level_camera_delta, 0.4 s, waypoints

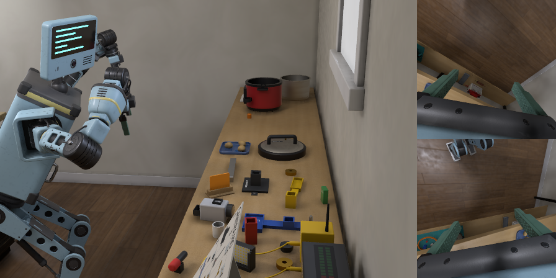R -328 531 1730, 4 93 37, -6 -37 93, 110. L -456 483 2315, 21 98 4, -24 1 97, 110. Base. Camera 792, -1 33 94, 100 3 0

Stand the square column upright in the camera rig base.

L500500500500500501500 B509501495
